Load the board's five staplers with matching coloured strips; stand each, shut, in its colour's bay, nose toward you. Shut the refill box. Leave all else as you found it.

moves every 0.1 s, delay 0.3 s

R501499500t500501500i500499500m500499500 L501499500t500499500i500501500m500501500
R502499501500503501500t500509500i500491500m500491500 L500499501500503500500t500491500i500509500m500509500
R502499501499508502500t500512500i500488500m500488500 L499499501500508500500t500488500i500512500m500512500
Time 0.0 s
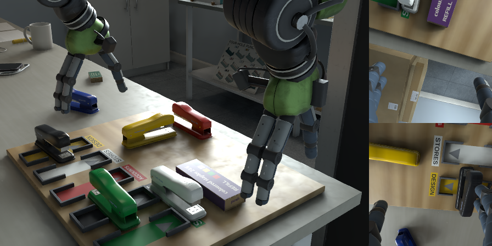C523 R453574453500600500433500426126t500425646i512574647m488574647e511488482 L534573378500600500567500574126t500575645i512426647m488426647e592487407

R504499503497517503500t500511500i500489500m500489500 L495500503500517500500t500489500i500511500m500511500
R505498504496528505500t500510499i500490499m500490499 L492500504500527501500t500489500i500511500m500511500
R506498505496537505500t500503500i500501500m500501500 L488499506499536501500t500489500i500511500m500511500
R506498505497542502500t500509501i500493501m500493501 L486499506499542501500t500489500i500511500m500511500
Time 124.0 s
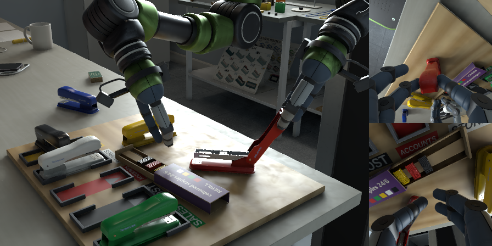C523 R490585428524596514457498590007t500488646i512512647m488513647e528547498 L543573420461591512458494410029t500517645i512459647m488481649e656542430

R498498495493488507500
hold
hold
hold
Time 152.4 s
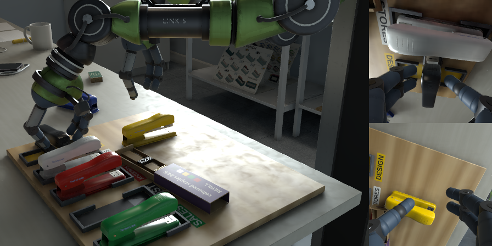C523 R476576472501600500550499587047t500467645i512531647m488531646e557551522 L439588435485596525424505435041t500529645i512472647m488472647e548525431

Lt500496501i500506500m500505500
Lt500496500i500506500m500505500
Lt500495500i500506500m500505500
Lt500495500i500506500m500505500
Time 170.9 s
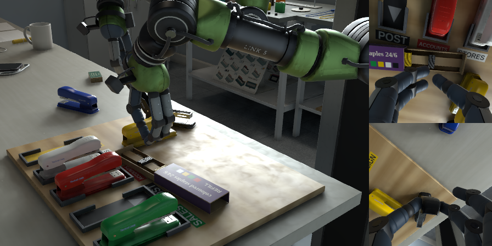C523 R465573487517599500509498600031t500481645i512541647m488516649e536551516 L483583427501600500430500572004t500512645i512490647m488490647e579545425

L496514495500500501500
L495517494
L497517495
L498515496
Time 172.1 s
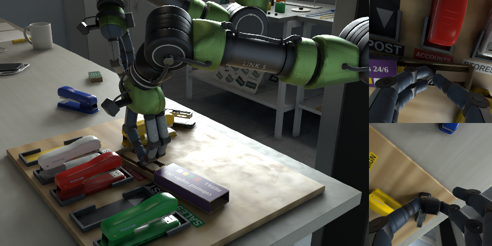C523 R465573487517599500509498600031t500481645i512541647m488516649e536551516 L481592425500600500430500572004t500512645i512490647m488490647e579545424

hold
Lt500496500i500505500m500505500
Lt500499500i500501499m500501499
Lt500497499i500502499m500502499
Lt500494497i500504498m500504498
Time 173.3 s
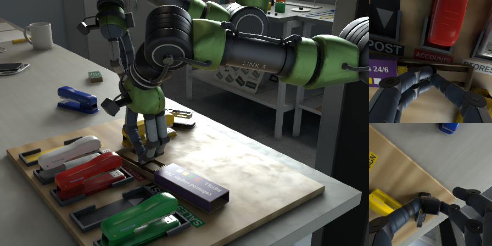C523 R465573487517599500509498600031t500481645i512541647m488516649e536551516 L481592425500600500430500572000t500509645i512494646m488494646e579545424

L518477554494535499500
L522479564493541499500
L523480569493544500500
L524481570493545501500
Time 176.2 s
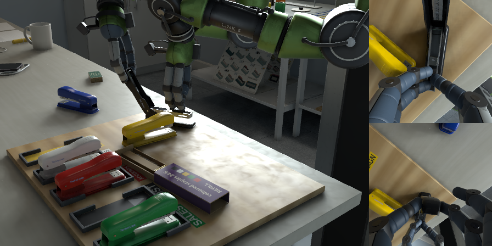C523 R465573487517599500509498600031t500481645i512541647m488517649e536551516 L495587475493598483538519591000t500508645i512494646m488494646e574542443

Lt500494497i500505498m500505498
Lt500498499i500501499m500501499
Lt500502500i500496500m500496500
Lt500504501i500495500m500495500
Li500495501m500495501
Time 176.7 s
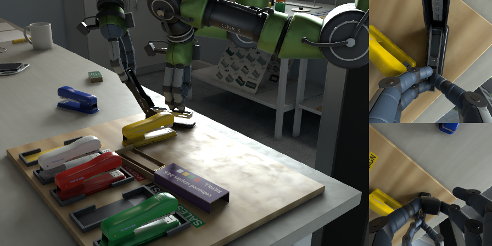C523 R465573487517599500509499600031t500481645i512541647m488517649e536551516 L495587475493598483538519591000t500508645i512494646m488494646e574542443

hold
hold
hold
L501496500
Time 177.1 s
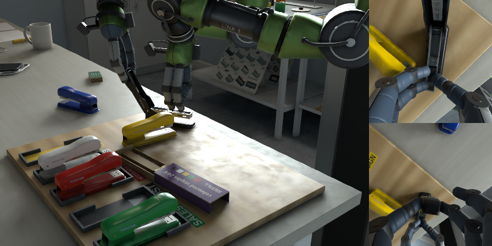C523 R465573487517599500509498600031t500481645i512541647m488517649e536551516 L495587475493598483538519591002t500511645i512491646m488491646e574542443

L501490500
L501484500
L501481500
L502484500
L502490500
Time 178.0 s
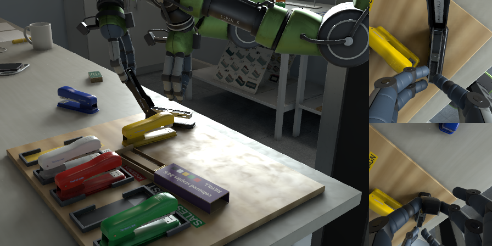C523 R465573487517599500509498600031t500481645i512541647m488517649e536551516 L495581475493598483538519591006t500512645i512489647m488489647e573541443

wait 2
L504495498501499502500t500507500i500493500m500493500
R502499500 L508490495502496503500
R506496498499500501500 L520489486503489502500
R512492496499500502500 L532491475505481500500
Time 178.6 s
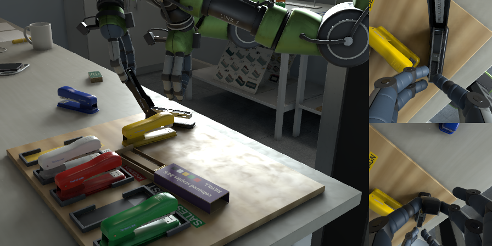C523 R465573487517599500509498600031t500481645i512541647m488517649e536551516 L495581475493598483538519591006t500512645i512489647m488489647e573541443

R522488491499500503500 L544494465506474499500
R530486488500500504500 L552496460507469498500
R536488485501500504500 L555497458508467498500
R538493484501500504500 L556497457508466499500
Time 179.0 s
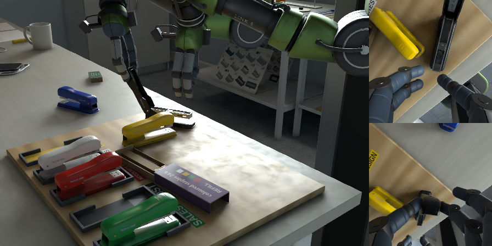C523 R467572487515599499509499600031t500481645i512541647m488517649e537551516 L502578470494599486525515596019t500519645i512482647m488482647e579545440

R538500484501500504500 L553497460507468499500
R538506485501500504500 L548497464506472500500
R536513485501500504500 L537498473505478500500
R534518486501500504500 L526499481503485500500
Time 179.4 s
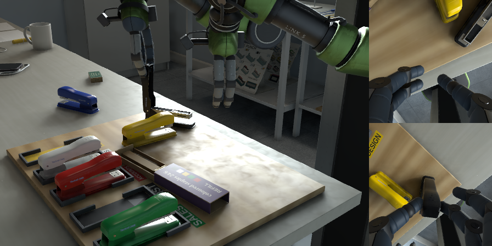C523 R476568483511599500509499600030t500482645i512541647m488517649e546552518 L518577458499600493492507599020t500519645i512482647m488482647e599551432

R531524487501500504500 L515499489502491500500
R527527489501501504500 L507500495
R521527491501501503500 L502500499500499500500
R516525494501500503500
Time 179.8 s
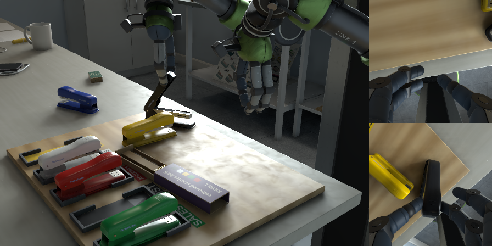C523 R489573477506600502509497600030t500482645i512541647m488517649e559551522 L532576447500600499464500593020t500519645i512482647m488482647e617552429

R510520496
R507516497500500502500
R505513498
R504513498500501501500
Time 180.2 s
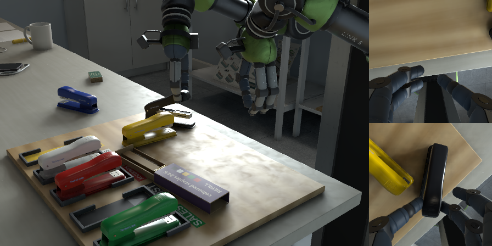C523 R496581474502600504510496599030t500482645i512541647m488518649e568549529 L533576447500600500462500592020t500519645i512482647m488482647e620552429

R504512499500500501500
R503511499501500501500
R502507499500500501500
hold
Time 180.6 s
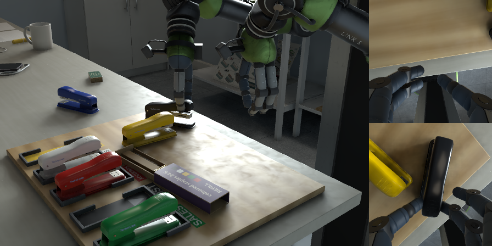C523 R497585473501600504510496599030t500482645i512541647m488518649e571548532 L533576447500600500462500593020t500519645i512482647m488482647e620552429

R501501500
hold
hold
Rt500499501m500492498
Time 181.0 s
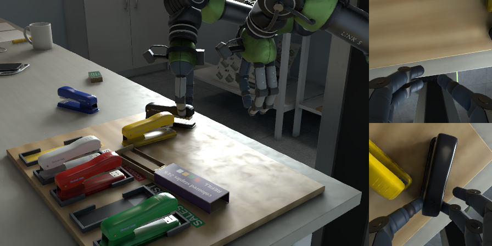C523 R498588473500600504510496599030t500482645i512541647m488518649e572548533 L533576447500600500462500593020t500519645i512482647m488482647e620552429

Rt500499500m500499500
Rt500499500i500502500m500502500
Rt500499499i500503500m500504500
Rt500498499i500505500m500504499 L501499500
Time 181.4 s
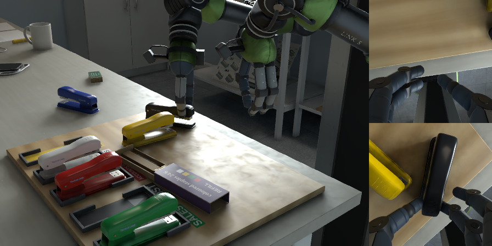C523 R498588473500600504510496599032t500481645i512541647m488517649e572548533 L533576447500600500462500593020t500519645i512482647m488482647e620552429

Rt500492500m500507499
Rt500490500i500501500m500511498
Rt500493501i500497500m500508498
R500499501500502500500i500495500
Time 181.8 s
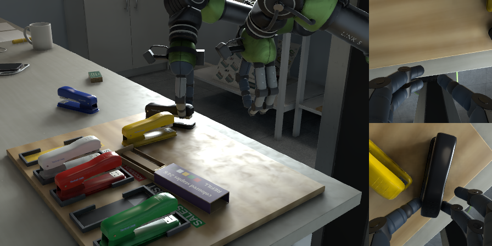C523 R498588473500600504510496599037t500478645i512544647m488521649e572548533 L533576447500600500462500593020t500519645i512482647m488482647e620552429

R500499501500505500500i500493500m500501499
R500499502501511500500i500493500
R500498502501516500500i500493500m500499500
R499498502501519500500i500493500
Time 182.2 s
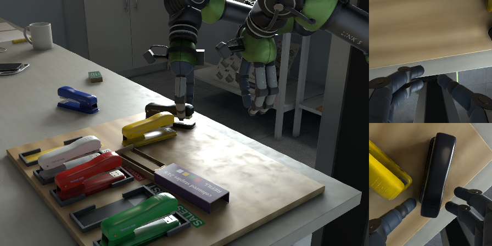C523 R498588473500600504511496599049t500470645i512542647m488529647e572548533 L533576447500600500462500593020t500519645i512482647m488482647e620552429

R499498502500517500500i500493500
R499499502500512500500i500493500
hold
hold
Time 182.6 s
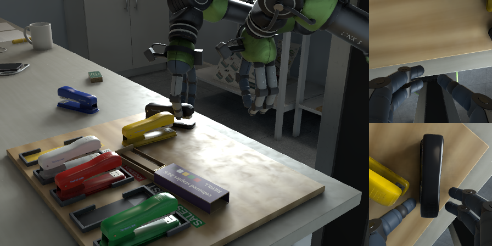C523 R498588474501600505528495596044t500470646i512534647m488529647e573547534 L533576447500600500462500593020t500519645i512482647m488482647e620552429

R501499500500501500500
hold
hold
Rt500504500i500495500m500495500
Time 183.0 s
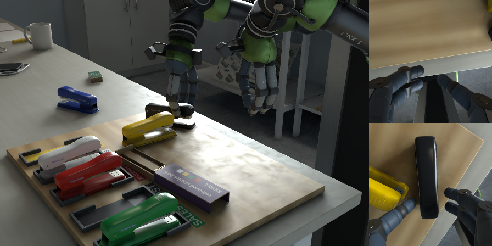C523 R497588474502600505536495593042t500470646i512529647m488529647e573547535 L533576447500600500462500593020t500519645i512482647m488482647e620552429

Rt500505500i500494500
Rt500505500i500494500m500495500
Rt500505500i500494500m500495500
Rt500505500i500494500m500495500
Rt500505500i500494500m500495500
Rt500501500i500494500m500495500
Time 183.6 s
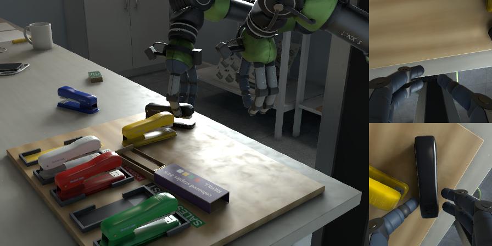C523 R497588474502600505536495593033t500474646i512523647m488524647e573547535 L533576447500600500462500593020t500519645i512482647m488482647e620552429

Rt500499500i500499500m500495500
Rm500495500
Rt500502500i500497499m500499500
Rt500510497i500491497m500494498
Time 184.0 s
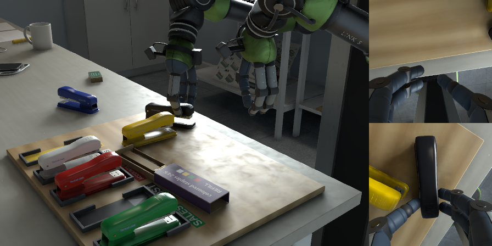C523 R497588474502600505536495593024t500478646i512519647m488519647e573547535 L533576447500600500462500593020t500519645i512482647m488482647e620552429

Rt500519493i500485495m500488495
Rt500524489i500481492m500483492
Rt500522490
R500498500i500481492m500483493
R500492500t500521491
R500483499
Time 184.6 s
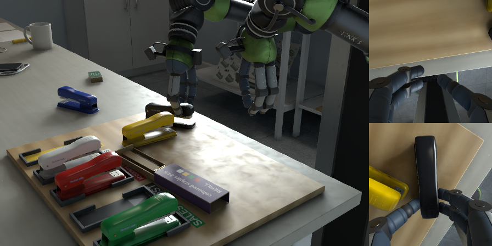C523 R497588474502600505536495593020t500479645i512517647m488516646e573547535 L533576447500600500462500593020t500519645i512482647m488482647e620552429

R500469497500499500500
R499458492500497500500
R496452480500492500500 L501500500
R491454465500486499500
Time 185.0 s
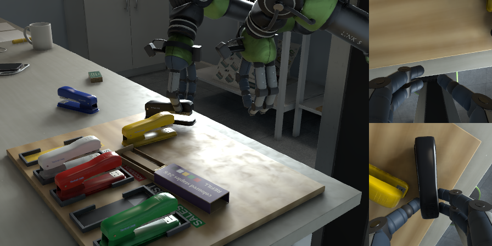C523 R497585474502600505536495593020t500480645i512517647m488516646e573547535 L533576447500600500462500593020t500519645i512482647m488482647e620552429

R487464449500479498500
R484476438500475498500
R483486431500472498500
R483492429500472498500
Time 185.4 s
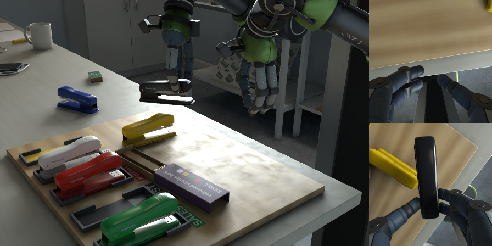C523 R496572468501600505529495596020t500480645i512517647m488516646e563550530 L533576447500600500462500593020t500519645i512482647m488482647e620552429

R483496428499471498500
R482500429499472498500
R482505429499472498500
R482509429500472498500
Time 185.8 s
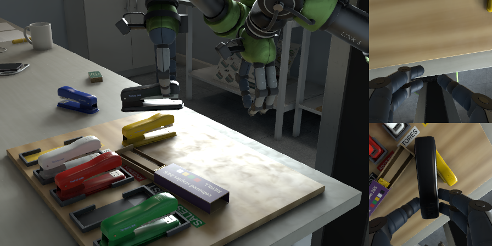C523 R489566444503600506495494600020t500480645i512517647m488516646e543552513 L533576447500600500462500593020t500519645i512482647m488482647e620552429

R483514430500472498500
R483518432499472499500
R485524439499475499500
R487528449499479499500
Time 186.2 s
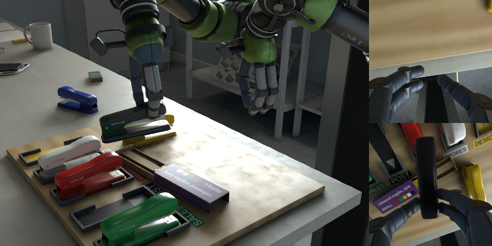C523 R483568420503600508463494593020t500480645i512517647m488516646e528547495 L533576447500600500462500593020t500519645i512482647m488482647e620552429

R492528466499486499500
R496524482
R498516494
hold
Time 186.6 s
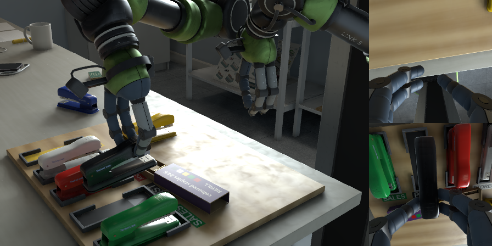C523 R479575402503600509441494580020t500480645i512517647m488516646e518537478 L533576446500600500462500593020t500519645i512482647m488482647e620552429

R500502501
hold
hold
hold
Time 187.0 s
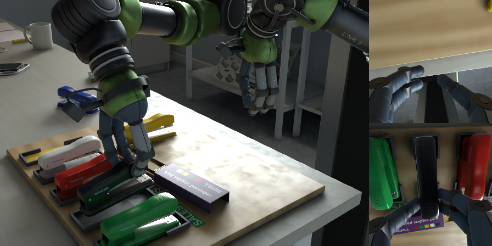C523 R478581397503600509435495576020t500480645i512517647m488516646e516535474 L533576447500600500462500593020t500519645i512482647m488482647e620552429

hold
hold
R501498502
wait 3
R500500501498500498500
R499502502496501496500
R499504502495501494500
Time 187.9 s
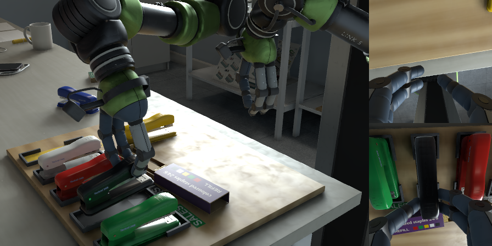C523 R478581397503600508436495576020t500480645i512517647m488516646e516535475 L533576447500600500462500593020t500519645i512482647m488482647e620552429

R499506502495501494500
R499507502
R499508502498500498500
R499506500499500499500
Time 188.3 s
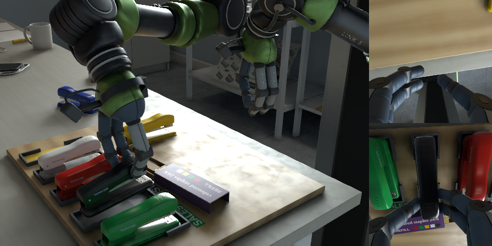C523 R477582397506600505436500577020t500480645i512517647m488516646e515535476 L533576447500600500462500593020t500519645i512482647m488482647e620552429

R498503498
R497501497499500501500t500520492i500480492m500482493
R498500498498500502500
R500502500496500505500
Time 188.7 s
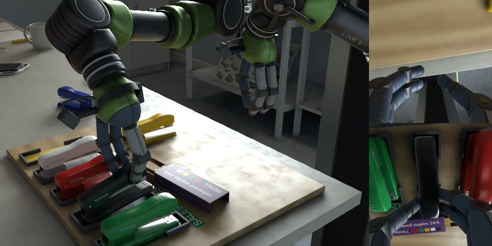C523 R477585398510599502437505577020t500480645i512517647m488516646e515536477 L533576447500600500462500593020t500519645i512482647m488482647e620552429

R503503503494500507500
R503504504495500507500
R501502504
R501502501502500504500
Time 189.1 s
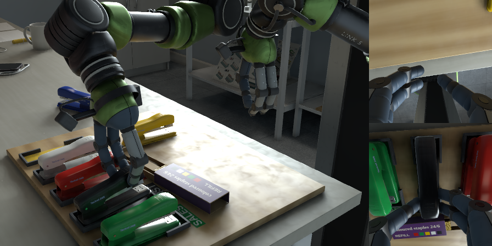C523 R476586397509600500436505577020t500480645i512517647m488516646e515536477 L533576447500600500462500593020t500519645i512482647m488482647e620552429

R503502499506500505500
R504502497507500505500
R504502497506500505500
R503501498504500503500
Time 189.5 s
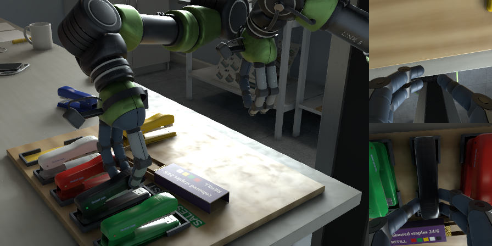C523 R476587398502600497436504577020t500480645i512517647m488516646e518538480 L533576447500600500462500593020t500519645i512482647m488482647e620552429

hold
R501500500
hold
hold
